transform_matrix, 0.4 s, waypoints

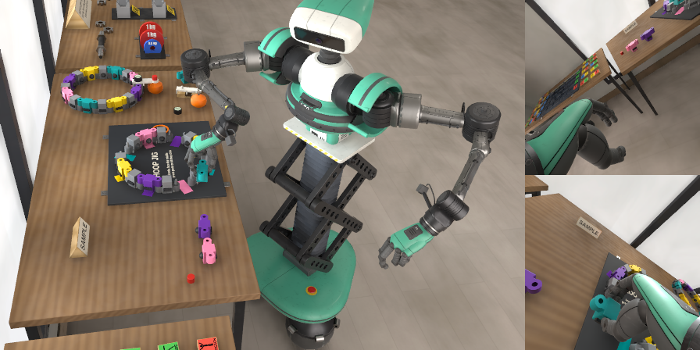R 463 -112 122, 1 1 -100, 77 -63 0, 30, tips 15 23 124, 24 69 126, 6 69 125, -10 42 57, -22 42 51. L 307 538 136, 1 -2 -100, -91 41 -2, 44, tips 16 -17 124, 24 -76 125, 7 -77 125, -10 -40 66, -21 -39 60. Base. Camera 1311 977 1187, -57 -55 -62, -73 67 8
right matrix: 0.634 0.773 0.006 0.463 0.773 -0.634 0.013 -0.112 0.014 -0.003 -1.000 0.122; gripper: 0.030; thumb: 0.015 0.023 0.124; index: 0.024 0.069 0.126; middle: 0.006 0.069 0.125; ring: -0.010 0.042 0.057; little: -0.022 0.042 0.051
left matrix: -0.408 -0.913 0.010 0.307 -0.913 0.408 -0.017 0.538 0.012 -0.016 -1.000 0.136; gripper: 0.044; thumb: 0.016 -0.017 0.124; index: 0.024 -0.076 0.125; middle: 0.007 -0.077 0.125; ring: -0.010 -0.040 0.066; little: -0.021 -0.039 0.060
base: 0.000 0.000 0.000

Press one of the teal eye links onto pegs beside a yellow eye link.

right matrix: 0.764 0.645 0.007 0.392 0.645 -0.764 0.009 -0.192 0.011 -0.002 -1.000 0.116; gripper: 0.015; thumb: 0.017 0.047 0.118; index: 0.022 0.056 0.122; middle: 0.005 0.057 0.121; little: -0.021 0.042 0.051
left matrix: -0.408 -0.913 0.010 0.307 -0.913 0.408 -0.016 0.538 0.011 -0.016 -1.000 0.136; thumb: 0.016 -0.016 0.124; index: 0.025 -0.075 0.125; ring: -0.010 -0.040 0.065
